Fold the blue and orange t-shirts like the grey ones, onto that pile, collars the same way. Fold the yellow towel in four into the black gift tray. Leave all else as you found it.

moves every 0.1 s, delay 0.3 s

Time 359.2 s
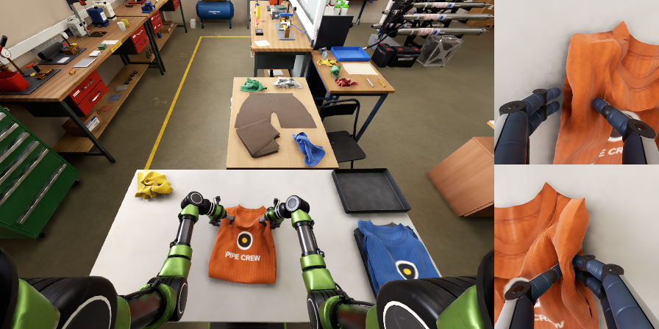C552 R528729336492600500599508493002t500479643i512499644m488498645e555658250 L471731340521598500598479493048t500533646i512468647m488468646e444657258 E500552

hold
hold
hold
hold
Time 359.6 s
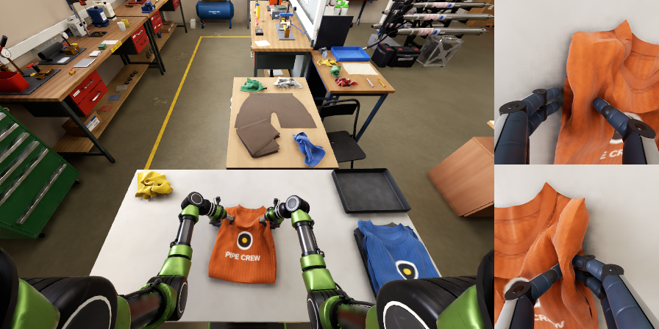C552 R528729336492600500599508493002t500479643i512499644m488498645e555658250 L471732340521598500598479493048t500533646i512468647m488468646e444657258 E500552

hold
L500501499
L501502499
L501503499
L501504499
Lt500500499
Lm500500501
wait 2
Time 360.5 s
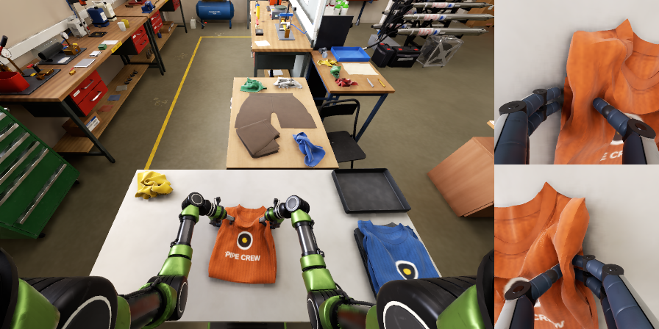C552 R528729336492600500599508493002t500479643i512499644m488498645e555658250 L471732340520598500598480493047t500533646i512469646m488468646e444657259 E500552

Li500499500
Lt500500501i500498501
hold
Lm500499502
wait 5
Li500497500m500498501
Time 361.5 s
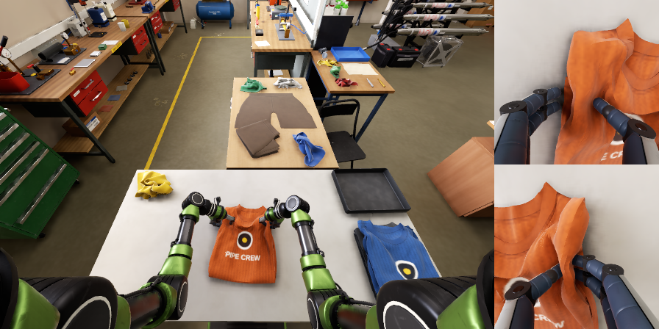C552 R528729336492600500599508493002t500479643i512499644m488498645e555658250 L471732340520598499598480493048t500533646i512468646m488469646e444657259 E500552

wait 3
Li500498501
Lt500499500
hold
hold
L502504499t500496500i500502501m500502501
Lt500495500i500505500m500505500
L503505499t500495500
L504505498t500495500i500505500m500505500
L504504498t500495500i500504501m500504501
L504504498t500494500i500504501m500504501
L504504498t500494500i500504501m500504501
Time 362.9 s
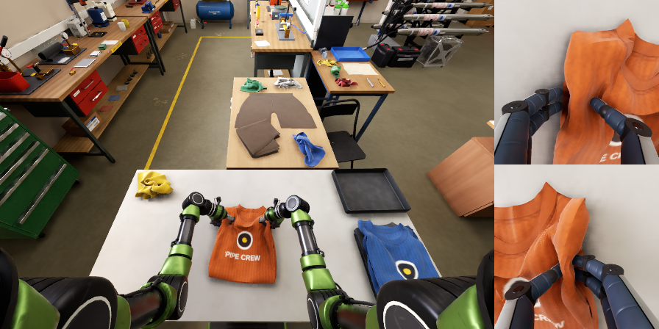C552 R528729336492600500599508493002t500479643i512499644m488498645e555658250 L472733340520598500598480493039t500528646i512472646m488473646e444657259 E500552

Lt500494500i500505500m500504500
L504504498t500494499i500505500m500504500
Lt500494499i500505500m500504500
L503504498t500494499i500504500m500504500
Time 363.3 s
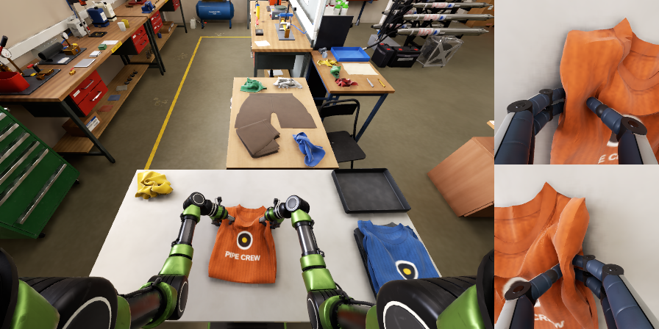C552 R528729336492600500599508493002t500479643i512499644m488498645e555658250 L473733340520598500598480493028t500523646i512477647m488478646e445657259 E500552

L503504498t500499500i500504501m500504501
L503504498i500504500
L503504498i500505500m500504500
Li500505500m500505500
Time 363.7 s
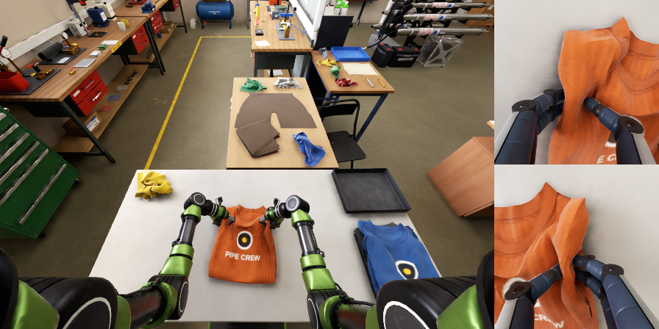C552 R528729336492600500599508493002t500479643i512499644m488498645e555658250 L474733340520598500598480493019t500519646i512483646m488482646e445657259 E500552

Li500505500
L502504498i500505500m500504500
Li500505500m500505500
Li500506500
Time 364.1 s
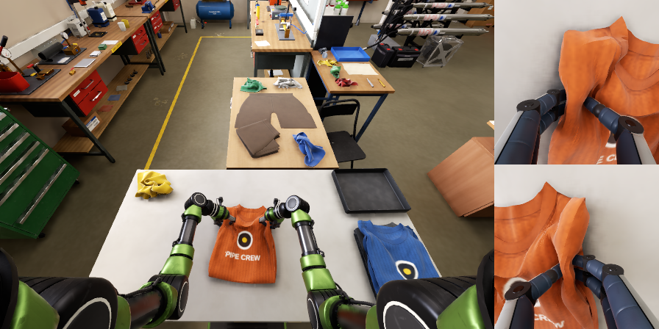C552 R528729336492600500599508493002t500479643i512499644m488498645e555658250 L474733340521598500598479493016t500519645i512487647m488486646e445657259 E500552

Li500506500m500505500
Li500506499m500505500
Li500507499m500505500
Li500507499m500506500
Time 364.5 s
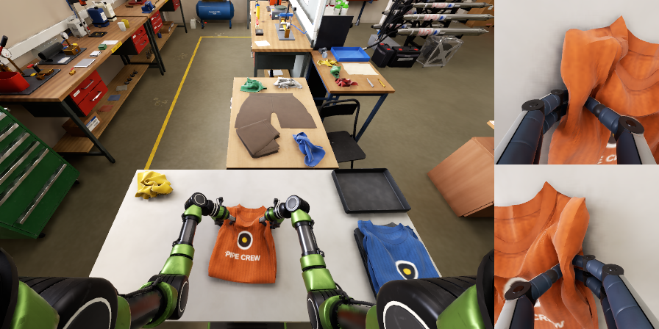C552 R528729336492600500599508493002t500479643i512499644m488498645e555658250 L474733340521598500598479493012t500520645i512492647m488489647e445657259 E500552

Lt500499500m500506500
Lm500507500
Lt500499500m500507499
Lt500490497i500509496m500508496
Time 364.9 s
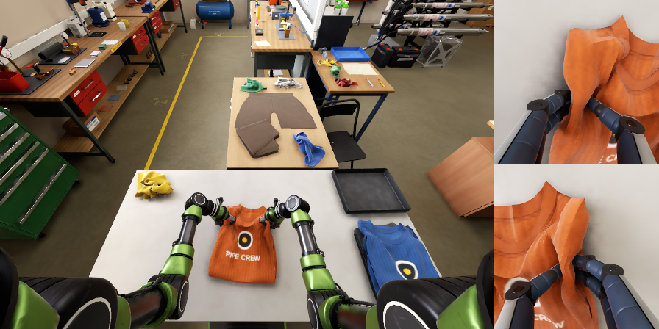C552 R528729336492600500599508493002t500479643i512499644m488498645e555658250 L474733340521598500598479493010t500521646i512495648m488493647e445657259 E500552

R500498499 L501501497t500477491i500518491m500516491
R500491499502500500500 L500491496502499502500t500468484i500525485m500523486
R501484498504500500500 L498480495504498504500t500468483i500524485m500522486
R501479497505499499500 L498471495505498504500t500470484m500522487
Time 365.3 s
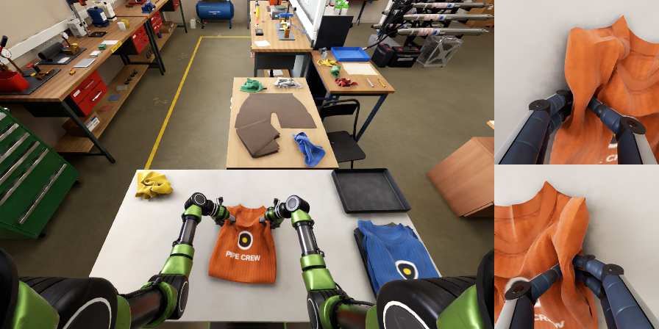C552 R528729336492600500599508493002t500479643i512499644m488498645e555658250 L474733340521598500597479493008t500521646i512498647m488496647e445657259 E500552

R501476497506499499500 L498466495506498504500
R501476497506499499500 L498465495506498504500
R501478498506500499500 L498467496506498504500
R501485499 L498477498504499503500
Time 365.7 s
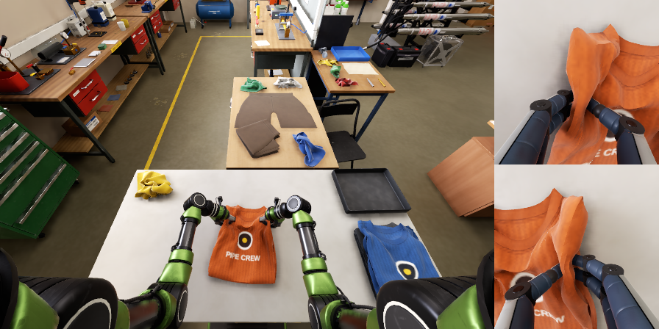C552 R528723336493600505600507494002t500479643i512499644m488498645e555658246 L474726339517598505598483494003t500518644i512499646m488498646e445658252 E500552

R501492499
L499496499
hold
hold
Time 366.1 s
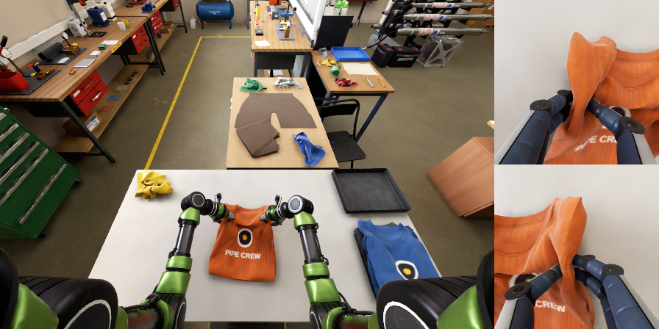C552 R529717336494599510600507494002t500479643i512499644m488498645e555658243 L473718338513599510599487495003t500518644i512499647m488498646e445658248 E500552

hold
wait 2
R500499498
hold
hold
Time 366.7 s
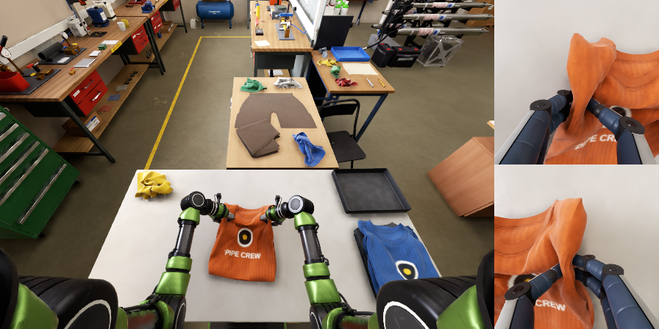C552 R529717335494599510600507494002t500479643i512499644m488498645e555658242 L473717338513599510599488495003t500518644i512499647m488498646e445658247 E500552

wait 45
R500482495507499500500 L500482493507499500500
R499466490513498499500 L499465488513499501500
R499452487518498499500 L499451483518499501500
R499447486519498499500 L499446483519498501500
R499445489520498499500 L499445485519498501500
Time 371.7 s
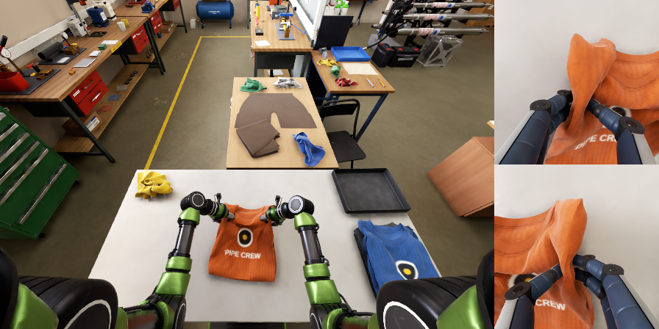C552 R529714334494599514600507495002t500479643i512499644m488498645e555658237 L473715337513598514599488495003t500518644i512499647m488498646e445658242 E500552

R499445492519498499500 L499446489519498501500
R499446494519498499500 L499446491518499500500
R499446495518498499500 L499445493518499500500
R499445495517499500500 L498445493517499500500
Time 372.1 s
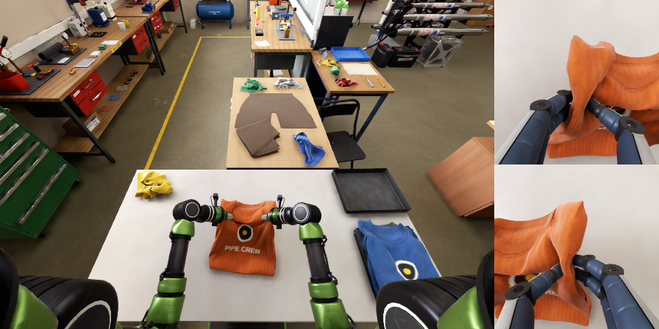C552 R529699332494594532600506498002t500479643i512499644m488498645e556657229 L472699334511594532599490494003t500518644i512499647m488498646e444657231 E500552

R499444496517499500500 L499445493517499500500
R499444496517499500500 L499445494517499500500
R499448497516499500500 L499447496516499500500
R500463498511499500500 L499462497511500500500
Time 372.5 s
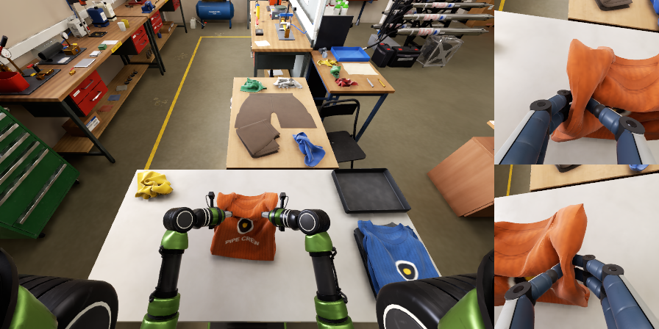C552 R528679331494585553600505502002t500479643i512499644m488498645e558654218 L472679331510584553600492494003t500518644i512499647m488498646e443655219 E500552

R500480499
L500493500
hold
hold
